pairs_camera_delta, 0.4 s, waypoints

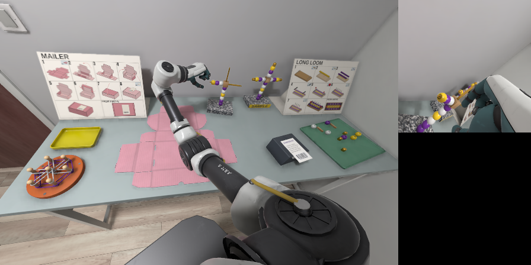R 26 -245 653, 53 32 78, 54 -84 -2, 20, tips 15 23 124, 15 71 126, 6 43 74, -10 40 66, -21 39 59. Base. Head -35 41. Camera 534, 9 -66 -75

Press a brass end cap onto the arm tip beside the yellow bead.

position x=+3 y=+1 z=+0 rotation rx=+0.0 ry=-0.1 rz=+0.1 grip=+1 thumb thumb_x=+0 thumb_y=+0 thumb_z=+0 index index_x=+0 index_y=+0 index_z=+0 middle middle_x=+0 middle_y=+0 middle_z=+0 ring ring_x=+0 ring_y=+0 ring_z=+0 little little_x=+0 little_y=+0 little_z=+0 | base forward=-27 left=-28 turn_left=-8.4 | head pan=-0.1 tilt=+0.0
